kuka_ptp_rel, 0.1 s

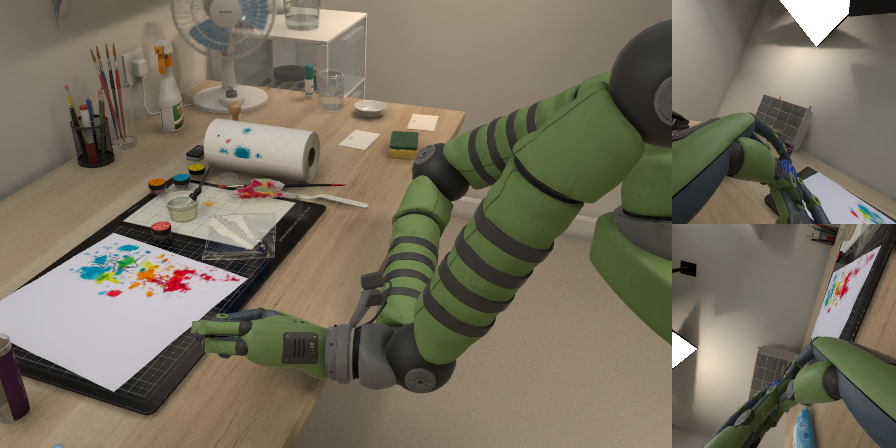R joints 73 101 53 110 -57 -76 34, 675 -304 113, 89 32 33, 36 -93 -8, 16, tips 15 20 147, 15 66 146, 6 37 67. L joints -47 83 -18 87 12 -63 53, 671 -314 120, 40 -83 -39, -87 -22 -43, 16, tips 18 -19 148, 21 -65 145, 7 -34 76. Torso joints 475. Camera 821 330 646, -37 -78 -50, -90 43 1

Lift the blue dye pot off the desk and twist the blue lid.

R: GRIP(0.0)
R: SET_thumb({thumb_x -0.2, thumb_y 3.8, thumb_z -0.1})
R: SET_index({index_x 0.1, index_y -3.9, index_z -2.0})
L: GRIP(1.7)
L: SET_thumb({thumb_x -0.1, thumb_y -4.4, thumb_z -0.2})
L: SET_index({index_x 0.0, index_y 3.2, index_z -1.7})
L: SET_middle({middle_x 0.2, middle_y -0.2, middle_z -1.2})
